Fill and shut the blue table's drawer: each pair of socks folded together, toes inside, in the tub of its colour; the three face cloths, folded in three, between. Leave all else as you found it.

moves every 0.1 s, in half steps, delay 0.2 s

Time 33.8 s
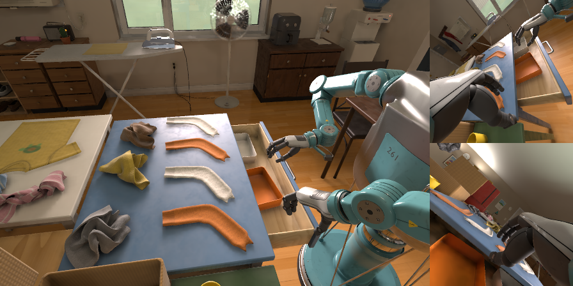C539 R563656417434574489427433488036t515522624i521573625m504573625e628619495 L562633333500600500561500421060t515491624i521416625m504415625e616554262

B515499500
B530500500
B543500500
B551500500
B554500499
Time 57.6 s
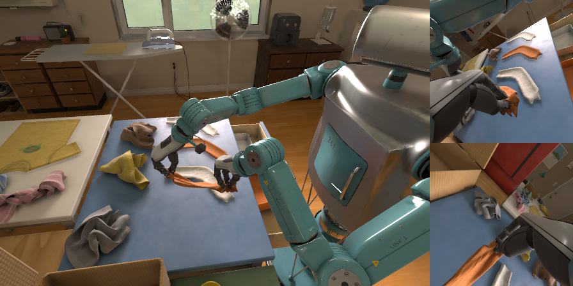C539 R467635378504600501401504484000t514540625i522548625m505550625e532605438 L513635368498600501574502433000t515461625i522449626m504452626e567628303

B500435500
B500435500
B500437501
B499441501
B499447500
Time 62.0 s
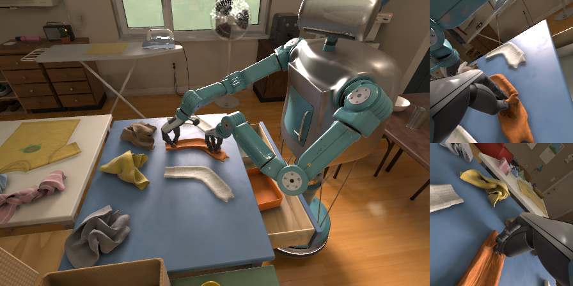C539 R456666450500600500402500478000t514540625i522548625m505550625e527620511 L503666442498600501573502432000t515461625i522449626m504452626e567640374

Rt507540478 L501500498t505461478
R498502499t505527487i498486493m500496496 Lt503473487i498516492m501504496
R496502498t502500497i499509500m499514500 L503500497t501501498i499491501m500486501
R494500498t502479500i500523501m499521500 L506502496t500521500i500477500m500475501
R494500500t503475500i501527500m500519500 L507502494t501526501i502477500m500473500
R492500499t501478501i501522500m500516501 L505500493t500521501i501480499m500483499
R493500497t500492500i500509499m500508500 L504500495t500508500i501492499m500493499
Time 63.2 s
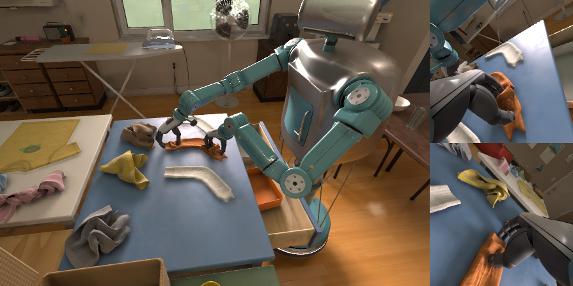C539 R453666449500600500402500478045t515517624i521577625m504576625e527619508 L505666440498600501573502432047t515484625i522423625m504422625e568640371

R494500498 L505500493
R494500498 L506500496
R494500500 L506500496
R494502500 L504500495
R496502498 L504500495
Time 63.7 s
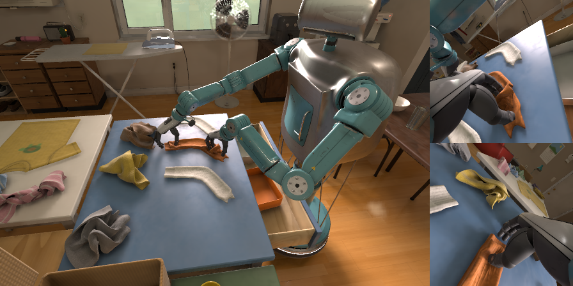C539 R451666449500600500402500478045t515517624i521577625m504576625e527618507 L507666439498600501573502432047t515484625i522423625m504422625e570641370

R496500498
hold
hold
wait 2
R500496500 L500496500
R500492500 L500492500
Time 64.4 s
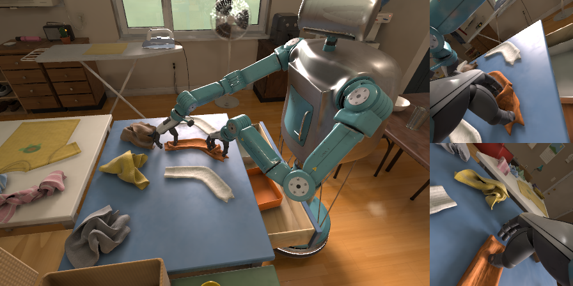C539 R451666448500600500402500478045t515517624i521577625m504576625e526617505 L508666438498600501573502432047t515484625i522423625m504422625e570641369

R500482500 L503482499
R497474501 L503474499
R497470501 L502472496
R498472499 L501472498
R501480498e494486504 L501478498
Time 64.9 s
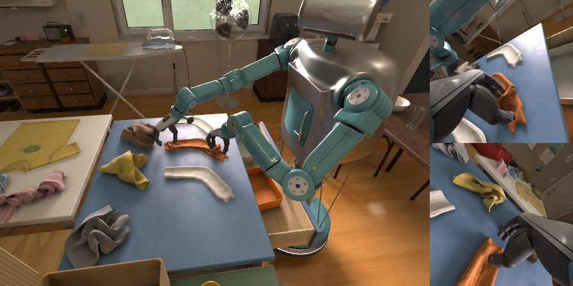C539 R450662448500600500402500478045t515517624i521577625m504576625e526616506 L508662438498600501573502432047t515484625i522423625m504422625e569640369

R500488500 L500488500
R498494499 L500494500
hold
R500500500 L500500500
hold
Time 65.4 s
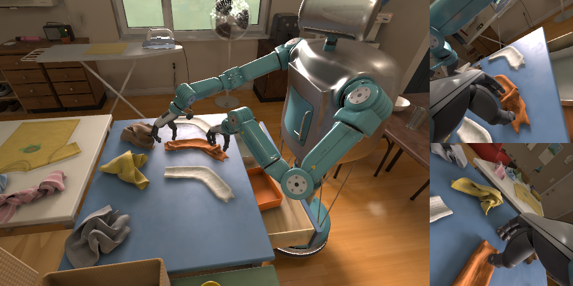C539 R450658448500600500402500478045t515517624i521577625m504577625e525613507 L508658438499600501573502432047t515484625i522423625m504422625e568638369

Lt500502500i500497500m500498500
R497498507 L501502498t500506500i500493500m500493500
R495496517 L504504495t500506500
R489494532 L507506492
R486492544 L508508490
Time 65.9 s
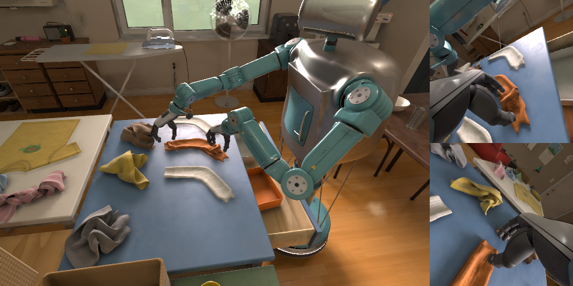C539 R450657449500600500402500478045t515517624i521577625m504577625e525613507 L508658437499600501573502432055t515488625i522418625m504418625e568638369

R485490548 L508510490499500497500
R486490546 L507512492
R489492539 L504514495
R491494533 L503514497
R492494531 L501512498
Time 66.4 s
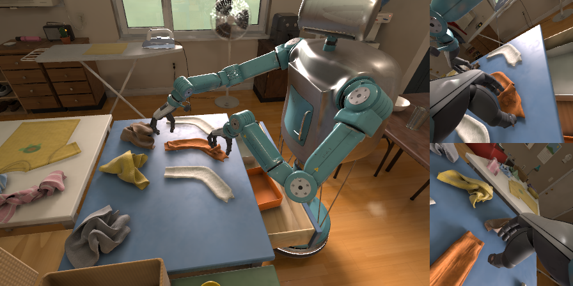C539 R446655461500600500402500478045t515517624i521577625m504577625e524613514 L510661435500600501573501432059t515490625i522416625m504416625e570639367

R493494527 L500512500
R494496526 L500514500
R495496522 L500516500
R494496519 L500516500
R496498516 L500514500
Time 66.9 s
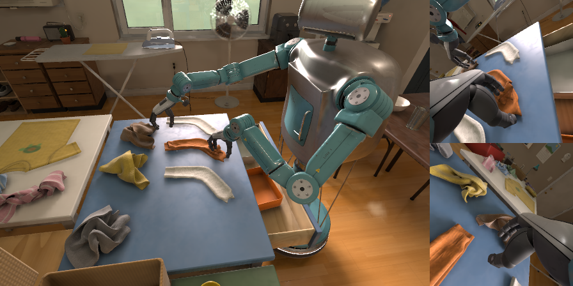C539 R444654468500600500402500478045t515517624i521577625m504577625e524613520 L510664435500600501574501432059t515490625i522416625m504416625e572640366

R498498510 L500510500
L500508500i499500500
R499500502
hold
hold
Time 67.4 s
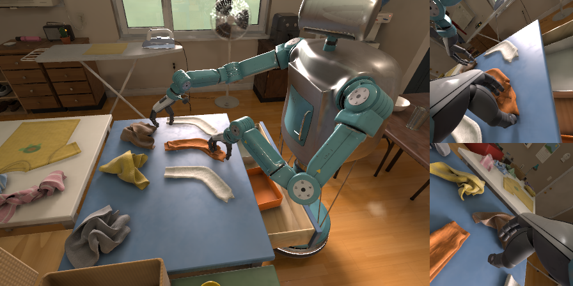C539 R444653471500600500402500478045t515517624i521577625m504577625e524613522 L510666435499600501573501432059t515491625i521416625m504416625e573641366

hold
Lt500495500i500505500m500505500
hold
Li500505500
Lt500496499i500505500m500505500
Lt500496499i500505500
Lt500496500i500505500m500504500
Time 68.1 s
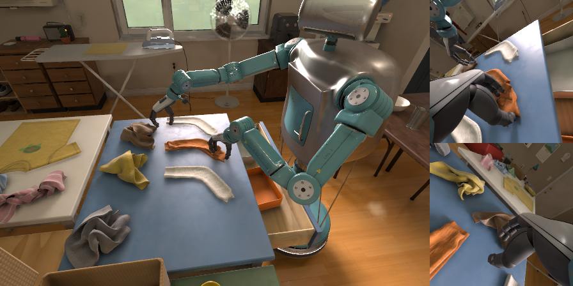C539 R444653471500600500402500478045t515517624i521577625m504577625e524613522 L510666435499600501573502432051t515486625i521420625m504420625e573641366

Lt500496500i500505500m500504500
Li500505500m500504500
Lt500497500i500505500m500504500
Lt500497500i500505500m500504500
Lt500497500i500505500m500504501
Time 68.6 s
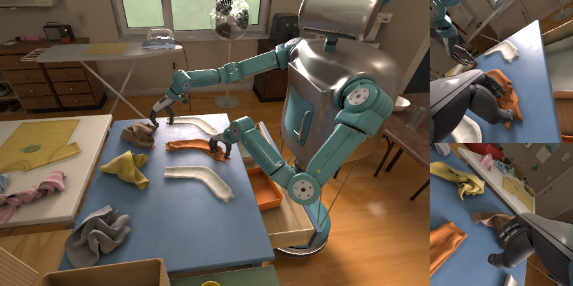C539 R444653471500600500402500478045t515517624i521577625m504577625e524613522 L510666435499600501573502432039t515480624i521426625m504426625e573641366

Lt500497500i500505500m500504501
Lt500497500i500505500m500504500
Lt500497500i500505500m500505500
Lt499497500i500505500m500505500
Lt499496500i500505500
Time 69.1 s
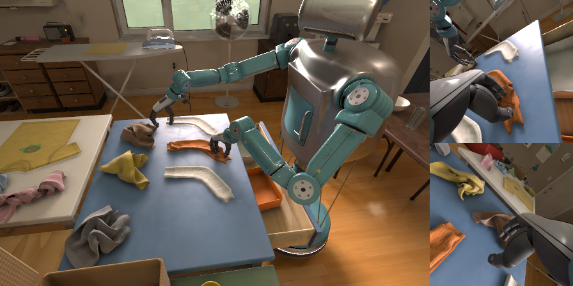C539 R444653471500600500402500478045t515517624i521577625m504577625e524613522 L510666435499600501573502432029t516476624i521432625m504432625e573641366

Li500505500m500504500
Lt500496500i500505500m500504500
Lt500496501i500506500m500504501
Lt500496501i500506500m500504501
Lt500495500i500506500m500504500
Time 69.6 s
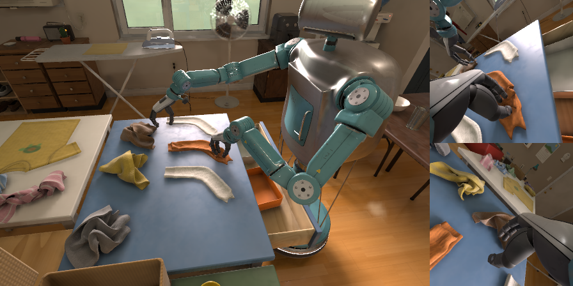C539 R444653471500600500402500478045t515517624i521577625m504577625e524613522 L510666435499600501573502432017t515471624i521439626m504439625e573641366

Lt500493500i500506500m500505500
Lt500493499i500507499m500505500
Lt500494500i500507499m500505500
Lt500494500i500506499m500505500
Lt500495500m500505500
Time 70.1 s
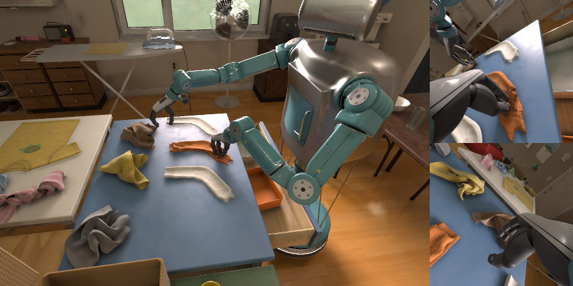C539 R444653471500600500402500478045t515517624i521577625m504577625e524613522 L510666435499600501573501432001t515463625i521448626m504446625e573641366

Lt500493499m500505500
Lt500493499
Lt501491497i499505498m501502499
Lt503476489i498515493m501507496
Lt505463480i496524487m501511493
Lt507462478i497527485m501512493
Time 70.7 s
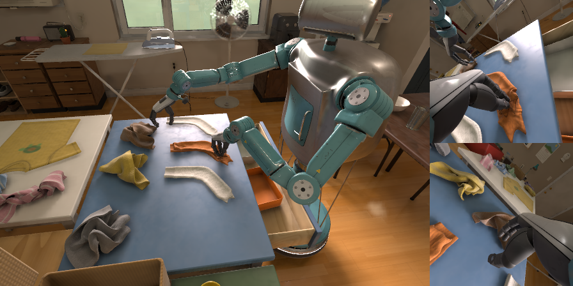C539 R444653471500600500402500478045t515517624i521577625m504577625e524613522 L510666435499600501573501432000t514459625i522450625m504452625e573641366

L501506498
hold
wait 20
L501502498t507470483i497521488m501510494
L501498498t504489494i499504498m500497499
L501488498t502512500i501486501m500485500
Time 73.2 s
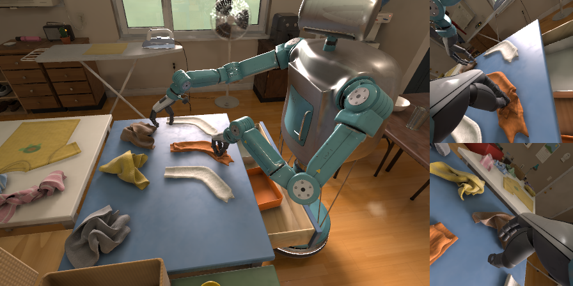C539 R444653471500600500402500478045t515517624i521577625m504577625e524613522 L510666435499600501573501432000t513453623i521453625m504453625e573641366

L502480501t501521501i500482501m499482500
L500474500i499484500m500485501
L500474500t501512501
L500480500
L499488502
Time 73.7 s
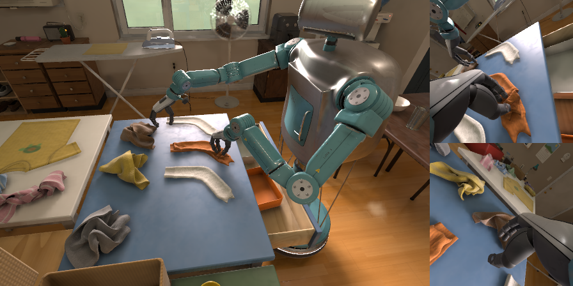C539 R444653471500600500402500478045t515517624i521577625m504577625e524613522 L511663435500600501574501432019t515470624i522436626m504435625e572640366

hold
hold
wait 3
L499500497
hold
hold
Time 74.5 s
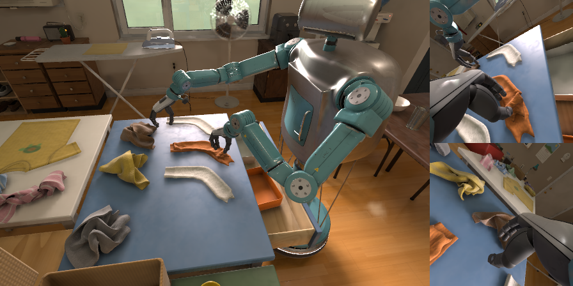C539 R444653471500600500402500478045t515517624i521577625m504577625e524613522 L510660435500600501573501432026t515474624i521432626m504433625e570639366

hold
L498504504500502500500t500501500i500499500m500499500
L496508505500504500500
L494514509502508501500m500499500
L494518510502512501500
L495520507500510500500
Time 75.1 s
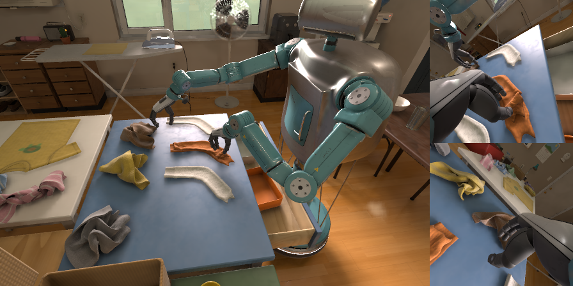C539 R444653471500600500402500478045t515517624i521577625m504577625e524613522 L510661435500600501572501431028t515475624i521432626m504432625e570639366

L497518503499506502500
L499518502
L500516500
L500510500
L500506500
